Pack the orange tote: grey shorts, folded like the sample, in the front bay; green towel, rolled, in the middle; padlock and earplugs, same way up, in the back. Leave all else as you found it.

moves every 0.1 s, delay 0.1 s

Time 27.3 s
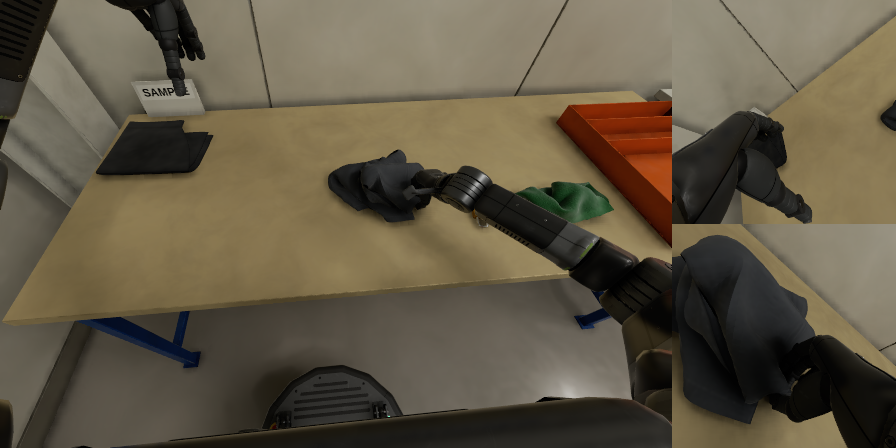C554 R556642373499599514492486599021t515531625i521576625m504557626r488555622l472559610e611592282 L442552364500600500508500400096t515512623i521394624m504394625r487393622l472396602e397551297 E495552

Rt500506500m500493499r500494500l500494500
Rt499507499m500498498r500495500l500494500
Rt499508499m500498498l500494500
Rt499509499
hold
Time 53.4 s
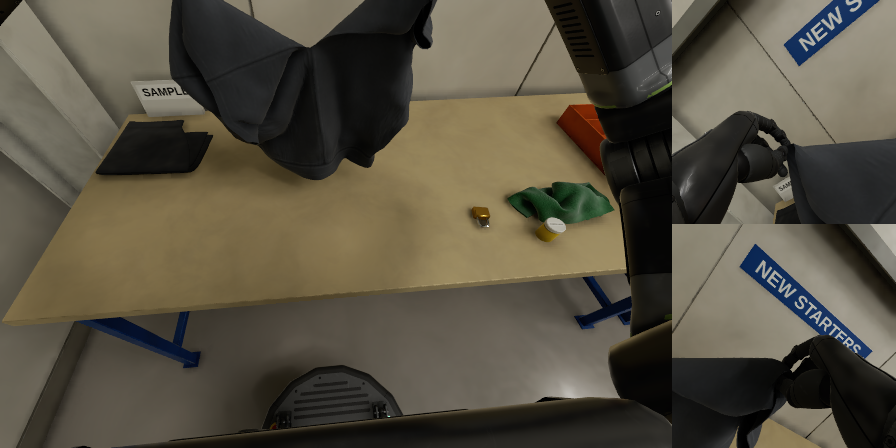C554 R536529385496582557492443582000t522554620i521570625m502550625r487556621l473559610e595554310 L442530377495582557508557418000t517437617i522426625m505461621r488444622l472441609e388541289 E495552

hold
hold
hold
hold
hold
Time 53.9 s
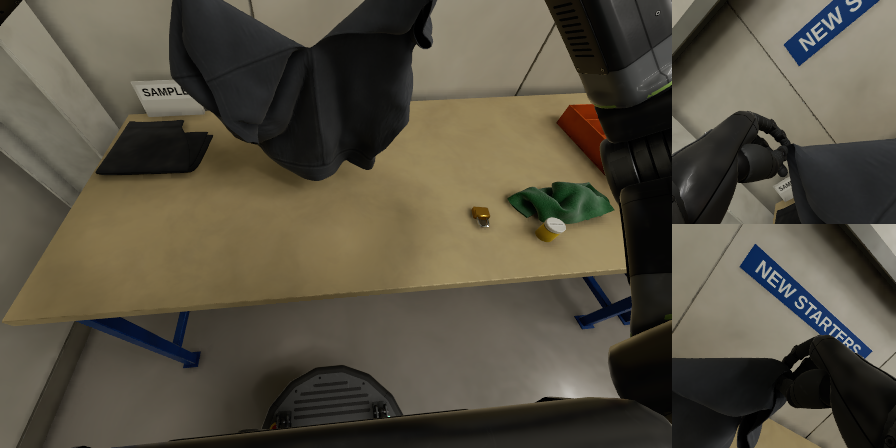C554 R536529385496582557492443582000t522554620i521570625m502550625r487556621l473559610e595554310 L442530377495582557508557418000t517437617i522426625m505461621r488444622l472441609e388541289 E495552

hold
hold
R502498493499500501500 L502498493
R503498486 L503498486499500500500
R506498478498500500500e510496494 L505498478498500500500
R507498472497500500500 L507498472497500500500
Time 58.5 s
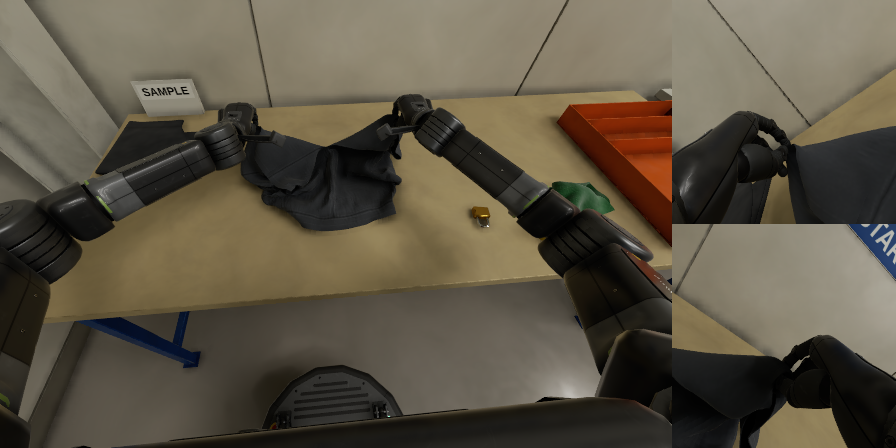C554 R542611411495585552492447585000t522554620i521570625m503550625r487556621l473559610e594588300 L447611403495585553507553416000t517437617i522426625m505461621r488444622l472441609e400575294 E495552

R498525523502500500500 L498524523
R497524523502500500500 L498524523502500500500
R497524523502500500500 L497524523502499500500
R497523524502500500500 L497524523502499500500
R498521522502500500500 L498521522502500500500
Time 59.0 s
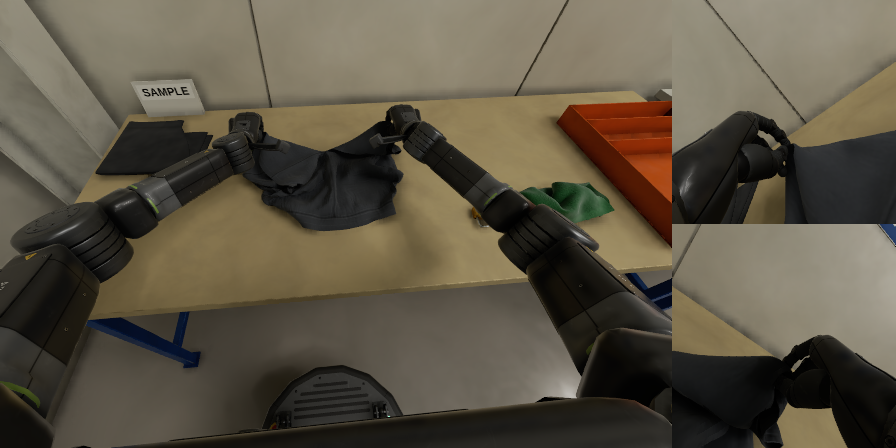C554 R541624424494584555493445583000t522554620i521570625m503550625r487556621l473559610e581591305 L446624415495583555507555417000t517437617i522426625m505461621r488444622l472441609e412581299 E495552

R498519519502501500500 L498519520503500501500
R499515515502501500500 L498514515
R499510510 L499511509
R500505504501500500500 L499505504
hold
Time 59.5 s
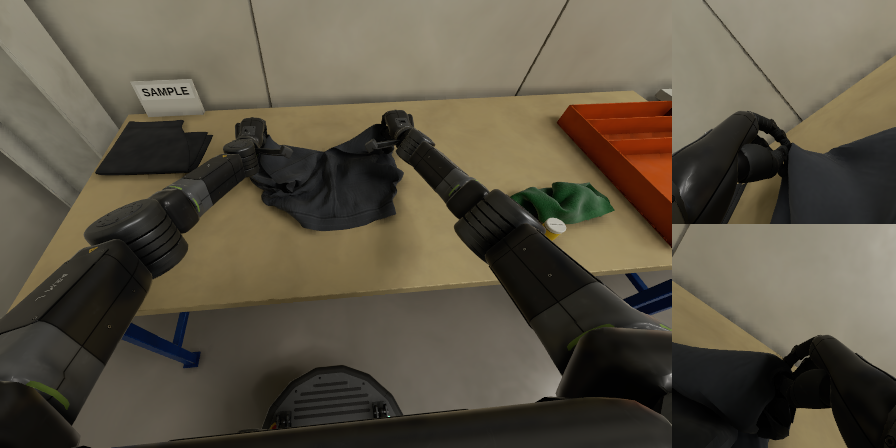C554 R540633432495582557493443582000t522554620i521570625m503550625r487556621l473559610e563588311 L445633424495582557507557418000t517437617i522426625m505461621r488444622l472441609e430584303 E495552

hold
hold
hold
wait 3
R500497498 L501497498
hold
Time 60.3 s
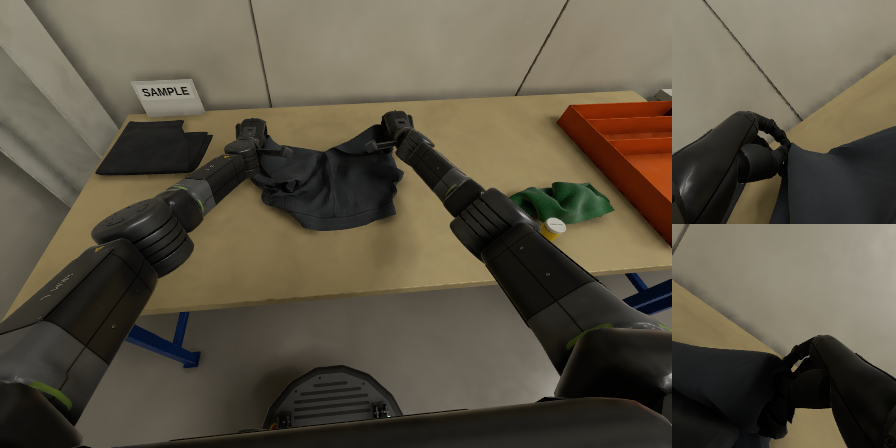C554 R540633432495582557493443582000t522554620i521570625m503550625r487556621l473559610e562588311 L445633424494582557507558419000t517437617i522426625m505461621r488444622l472441609e432584303 E495552

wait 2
Rt498520488m502492496 Lt502488492r500499500
Rt496507495i500489497m501499498r500505501l499504500 Lt501500499i499512498m499493502r500494500l500495501
Rt494483503i500499499m501517502r499514501l500509500 Lt499524506i499504499m498476505r500485500l500489501
Rt493467504i500506500m500525501r500519500l498518500 Lt498543507i499498500m498466505r500482500l500486501
Rt493465505i500508501m501522501l500515500 Lt499543507i499495500m499473503l499485499
Rt496471502m501516499r501509499l501511499 Li500494501m501483500r500491500l500489499
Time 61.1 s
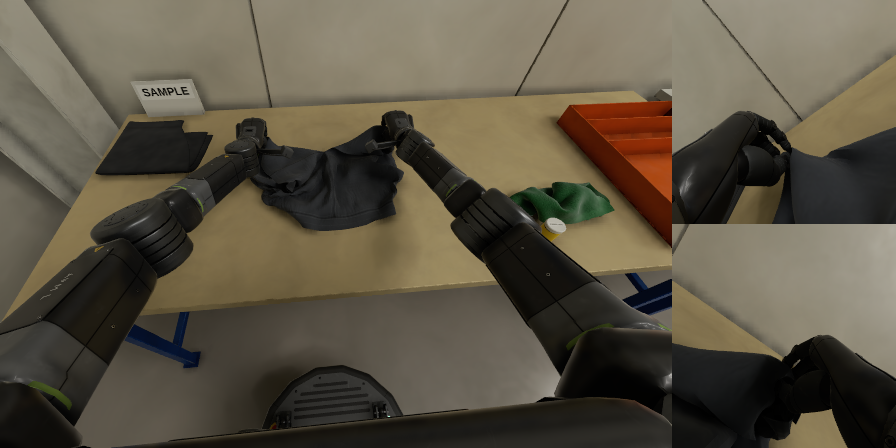C554 R540633432495582557493443582010t518541622i521570624m503563626r487568622l472568610e562588311 L446633424494582557507558419006t516456622i521429624m503441625r488431622l472432610e432584303 E495552

Rt499488500m501506499l501505499 Lm501492499
Rt500497500m500503500r500502500 Lt500503500
Ri500500499
hold
Ri500499500
hold
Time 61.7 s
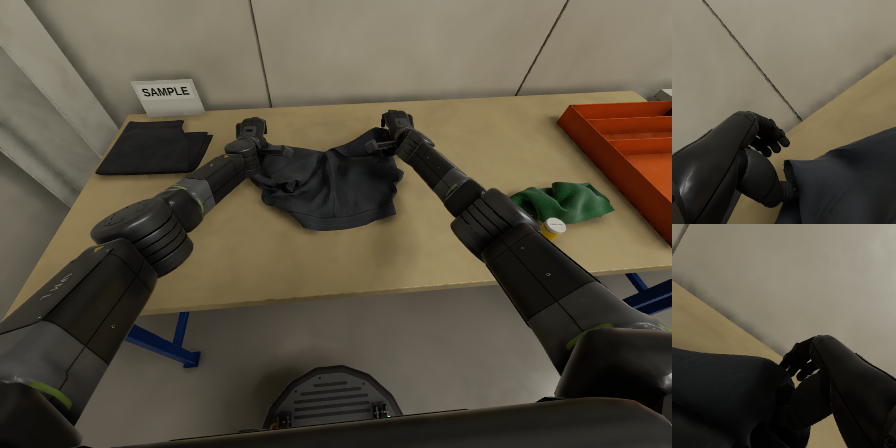C554 R540633432495582557493443582045t515517624i521577625m504577625r487577621l472579609e562588311 L445633424494582557507558419045t515483624i521423625m504423625r487423622l472421609e432584303 E495552

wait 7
R502490498t500496500i500504500m500503500r500504500l500504500 L498491497t500504500i500496500m500496500r500496500l500496500
R504482497t500493500i500508500m500507500r500507500l500508500 L496483497499500499500t500508500i500492500m500492500r500493500l501495500
R506472495498500499500r500507500l500507500e529487502 L493473495498500499500t500507500i500493500r500493500e473485500
R506467492497499499500 L492466491496500499500l500496500
R508466487494499499500 L490462485494500499500l500497500
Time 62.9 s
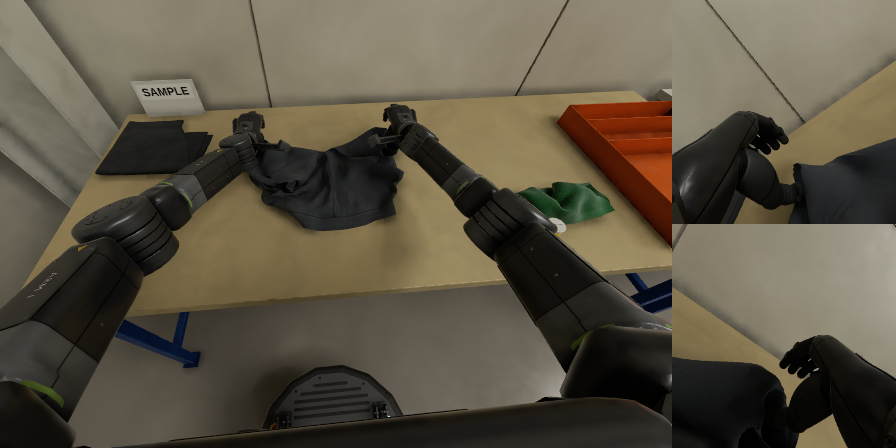C554 R541627432495582556493443582056t515511624i521583626m504583625r487583621l472586609e569586311 L444627423495582556507557418058t515489624i521417625m503417625r487417622l473416609e425581303 E495552

R506470481492500499500 L489462479492500498500
R506472475491500499500 L489464474491500498500
R505477471490500499500 L489467470490501498500e465472490
R506479468489500499500 L491470467489501499500e468472488
R505482466488499499500 L491473464488500499500e472475488
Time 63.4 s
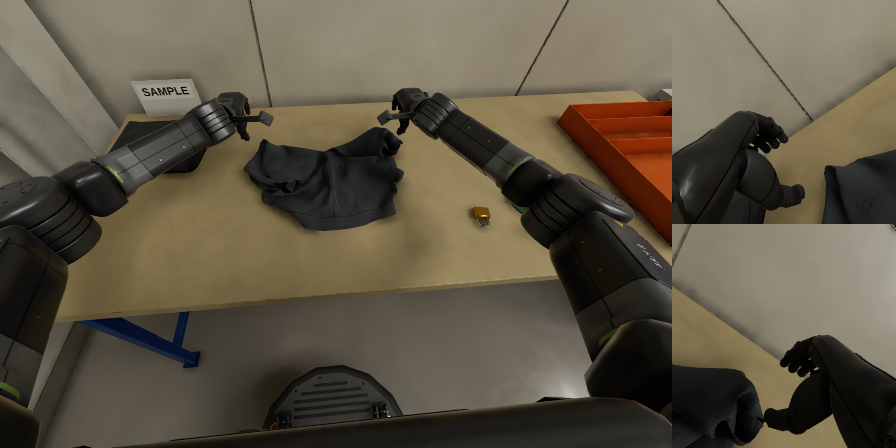C554 R545613422497589545492455589059t514510624i521584626m504584625r487585621l472587609e587578309 L439610412497589545508545411060t515491624i521416625m503415625r487415622l473413609e405569299 E495552

R506485463489499499500 L493477461488500499500e474479486
R506487461489500499500 L494480460489500499500e476482485
R505492459490500500500 L496485459490501500500
R504495457491500500500 L497489458491501500500
R502499456492500499500e521494486 L499492458492502500500
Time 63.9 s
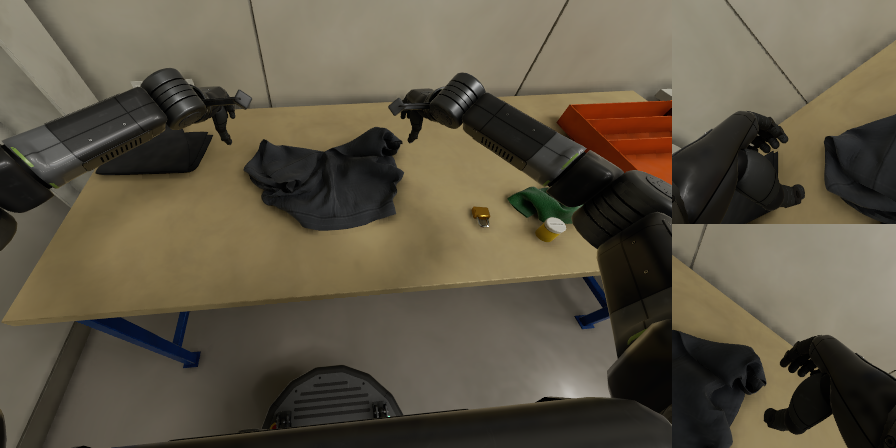C554 R548607403498596528491472596059t514510624i521584626m504584625r487585621l472587609e600572303 L436599393498596527508527404060t515491624i521416625m503415625r487415622l473413609e391559292 E495552

R501501456492500499500 L500493458493503500500
R500504457493500500500 L500494458493504500500
R500507457494500500500 L500496459494505499500
R499510457495500500500 L501496461495505499500e483494480
R498511458495500500500 L501497461495506499500e484493480
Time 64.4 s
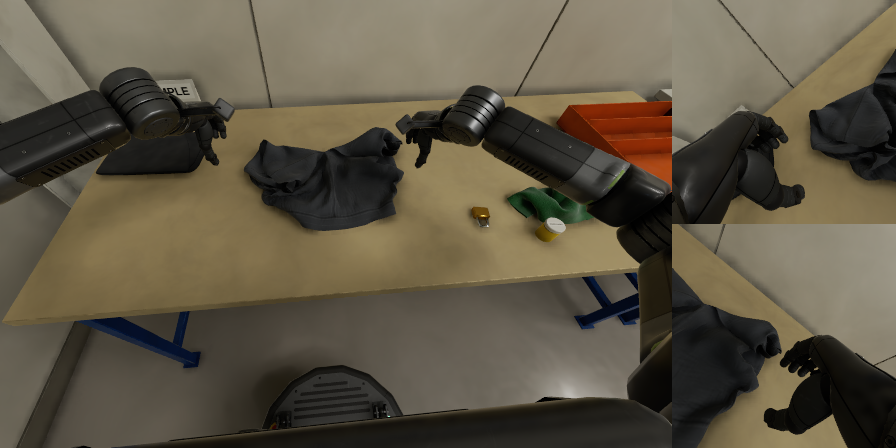C554 R548609380499599515491485598059t514510624i521584626m504584625r487585621l472587609e610571296 L436597371499599515502515401060t515491624i521416625m503415625r487415622l473413609e381556282 E495552

R497512461496500500500 L502497464496506500500
R497512465497500500500 L502498468497506500500
R497511472498500500500e507500491 L502498475498504500500
R498509480 L501499482498503500500
R499504489499500500500 L501500490
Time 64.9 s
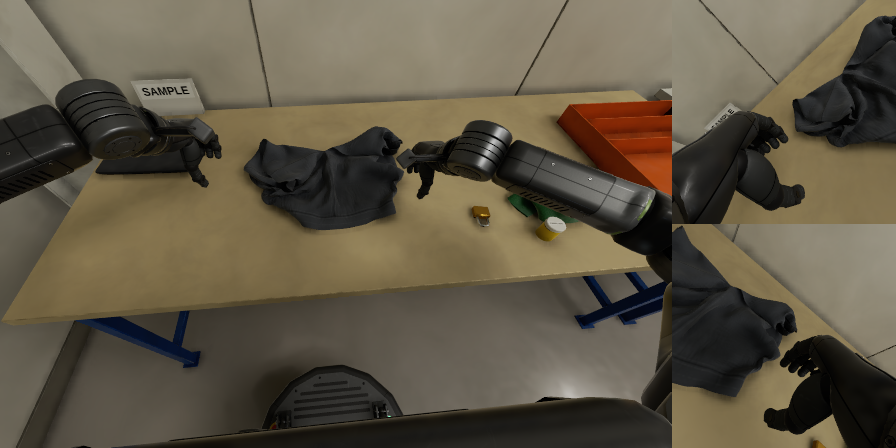C554 R547615361499600510491490599059t514510624i521584626m504584625r487585621l472587609e616572289 L436596354501600510493510401060t515491624i521416625m503415625r487415622l473413609e374554273 E495552

R500501496
L500499499
hold
hold
hold
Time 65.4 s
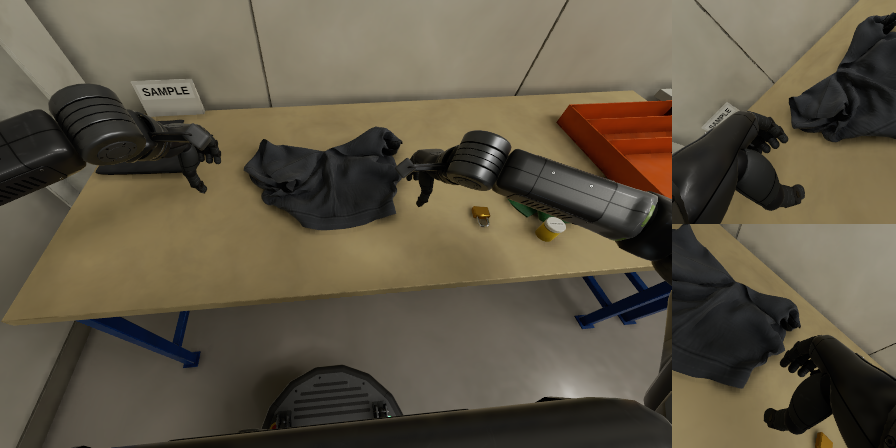C554 R547616359499600509491491599059t514510624i521584626m504584625r487585621l472587609e617572288 L437596351501600508491508401060t515491624i521416625m503415625r487415622l473413609e373554272 E495552

hold
L500499500
R500500500
hold
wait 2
R496501499
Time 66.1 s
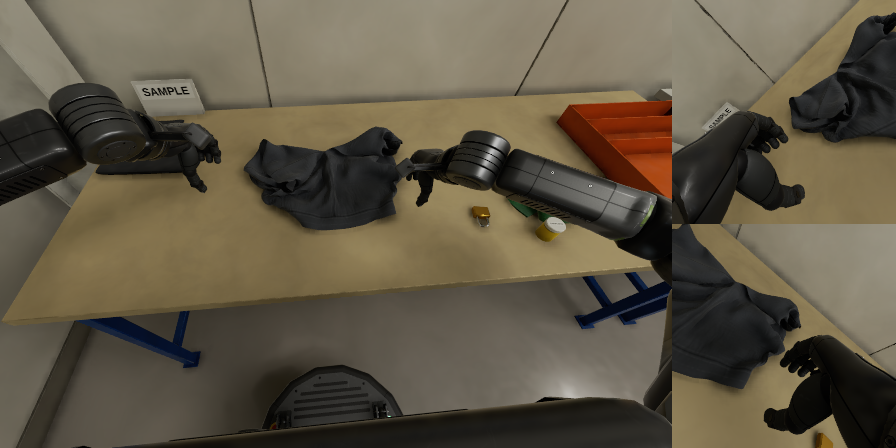C554 R547616359499600509491491599059t514510624i521584626m504584625r487585621l472587609e617572288 L437596352501600508491508401060t515491624i521416625m503415625r487415622l473413609e373554272 E495552

R492504501
R488508503
R485511504501500499500
R483514504
R482517504501500500500
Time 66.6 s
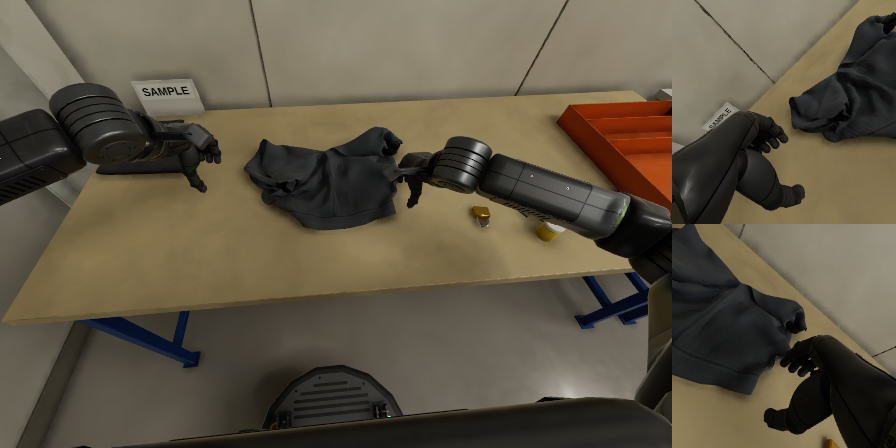C554 R541620361500600509491491599059t514510624i521584626m504584625r487585621l472587609e613575291 L437596352501600508491508401060t515491624i521416625m503415625r487415622l473413609e373554272 E495552

R484519505
R487521505
R491523504
R494524503
R496523502e493509501
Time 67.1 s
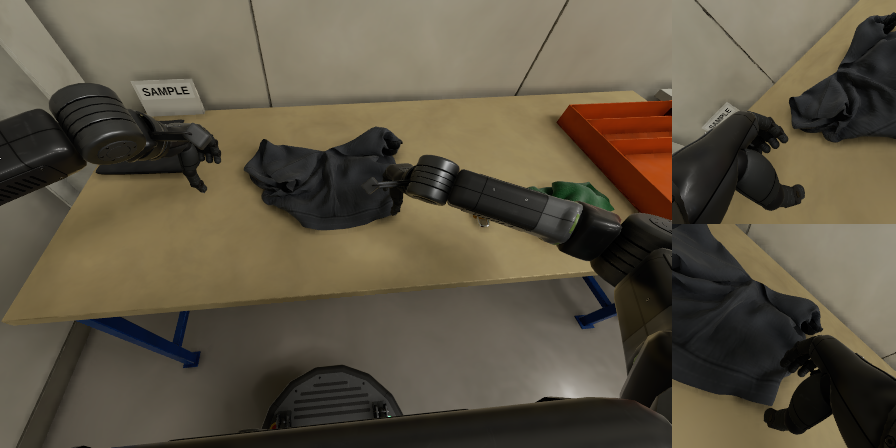C554 R535631364500600510491490599059t514510624i521584626m504584625r487585621l472587609e607582294 L437596352501600508491508401060t515491624i521416625m503415625r487415622l473413609e373554272 E495552

R498520502e494507500
R498516501e496506500
R499512500e497505499
R500506500
hold
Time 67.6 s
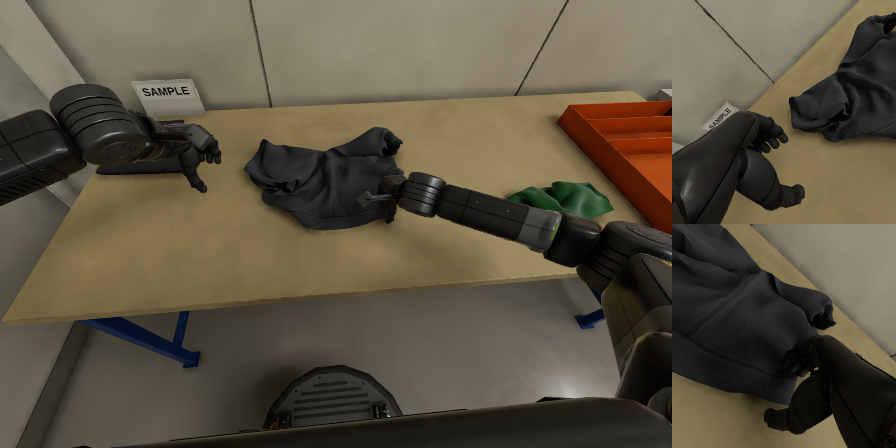C554 R533641365499600510491490599059t514510624i521584626m504584625r487585621l472587609e604586294 L437596352501600508491508401060t515491624i521416625m503415625r487415622l473413609e373554272 E495552

hold
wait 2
R501500499
R501502499
R501503500
R500503500
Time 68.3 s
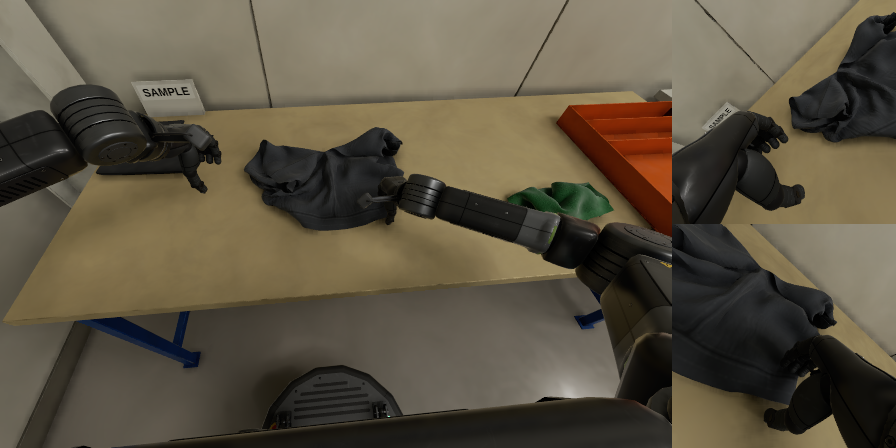C554 R534642365499600510491490599059t514510624i521584626m504584625r487585621l472587609e604586294 L437596352501600508491508401060t515491624i521416625m503415625r487415622l473413609e373554272 E495552

R500502500
R500503499
R500503499
R500503499t501499500
hold
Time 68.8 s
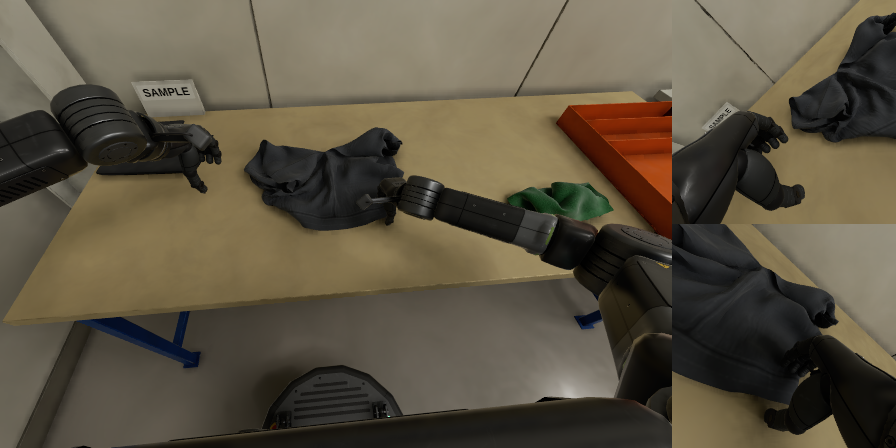C554 R533643365499599510491490599059t514510624i521584626m504584625r487585621l472587609e604587294 L437596352501600509491509401060t515491624i521416625m503415625r487415622l473413609e373554272 E495552

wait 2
Rt501503500i500498500m500497500r500497500l500496500
Rt501505500i500495500m500495500r500495500l500494500
Rr500495500l500494500
Rt501505500i500495500m500495500r500495500l500494500
Rt501505500i500495500m500495500r500495500l500494500
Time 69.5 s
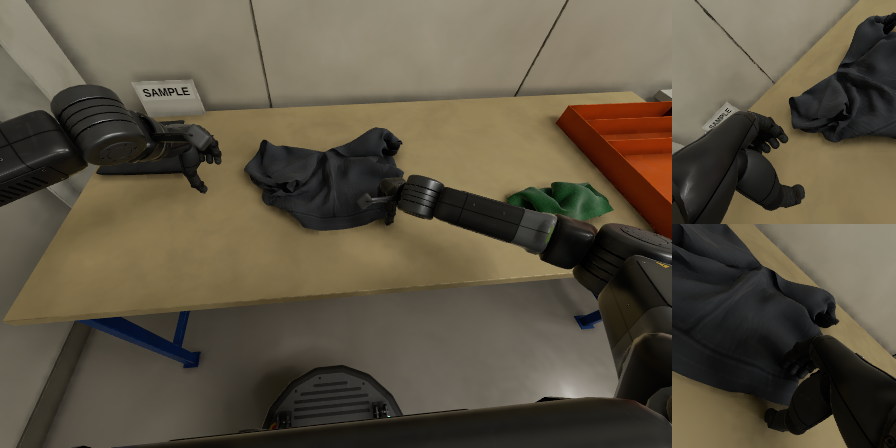C554 R533643365499600509491491599055t514510624i521580626m504580625r487581621l472581609e603587295 L437596352501600508491509401060t515491624i521416625m503415625r487415622l473413609e373554272 E495552

Rt501505500i500495500m500495500r500495500l500494500
Rt501501500i500495500m500495500r500495500l500494500
Ri500494500m500495500r500495500l500494500
Ri500494500m500495500r500495500l500494500
Ri500494500m500495500r500495500l500495500
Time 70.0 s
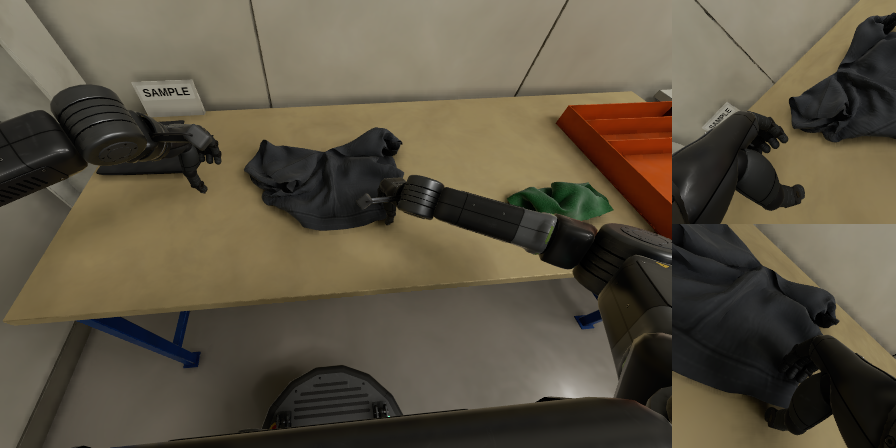C554 R533643365499600509491491599047t514511624i521573626m504573625r487574622l472572609e603587295 L437596352501600508491509401060t515491624i521416625m503415625r487415622l473413609e373554272 E495552

Ri500494500m500495500r500495500l500495500
Ri500494500m500495500r500495500l501495500
Ri500494500m500495500r500495500l501495500
R500503499i500494500m500495500r500495500l500495500
Ri500494500m500495500r500495500l500495500
